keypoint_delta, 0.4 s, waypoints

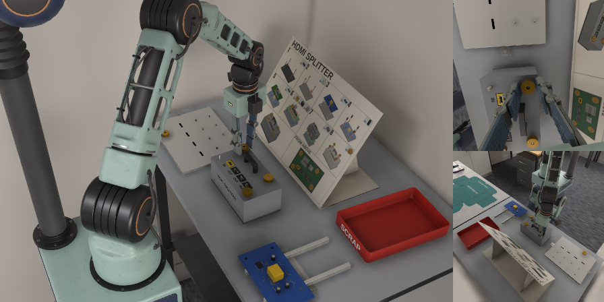R 45 1009 1235, 0 100 1, 79 -1 62, 31. Base. Camera 1970, 0 64 77, 100 0 0

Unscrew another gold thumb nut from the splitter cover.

R500500500502500522498500478 B500500500
